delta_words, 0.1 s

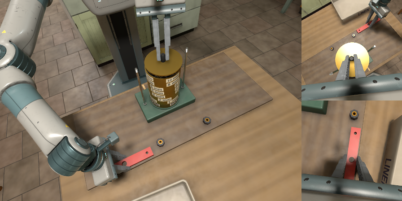R -160 612 117, 24 96 10, 41 0 -91, 33. L 2 362 389, 0 91 -42, -100 0 0, 15. Base. Camera 644, -9 84 53, 99 10 0

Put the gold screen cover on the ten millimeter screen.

R right 0 close 33 L left 4 down 4 away 4 tipaway 0 close 15 B500500500
